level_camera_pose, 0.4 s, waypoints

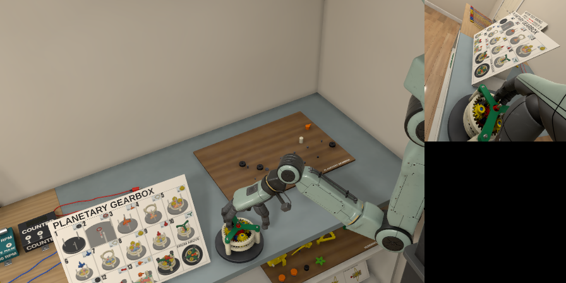R 23 1178 1002, -3 100 1, -99 -3 10, 89, tips 20 2 149, 31 109 149, 9 111 149, -13 49 79. Base. Camera 1271, -5 64 77, 100 8 0
R506794501497600501401497510089t500500500i500500500m500500500r500500500 B500500500

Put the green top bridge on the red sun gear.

R505794500498600501401498510088i500499500m498498501
